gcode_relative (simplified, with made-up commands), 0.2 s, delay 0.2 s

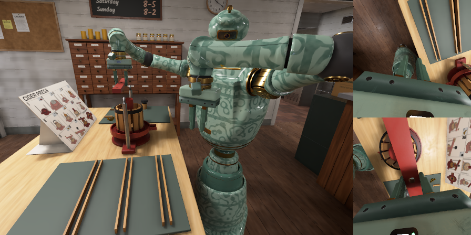R 515 -274 286, 1 0 -100, 93 -37 1, 36. L 417 241 228, 0 0 -100, 53 -85 0, 22. Base. Camera 726 628 442, -48 -80 -36, -86 51 2

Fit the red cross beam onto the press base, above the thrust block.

T1 G91 G1 X-3.3 Y22.4 Z-1.2 A-0.1 B0.0 C-0.7 S25.8
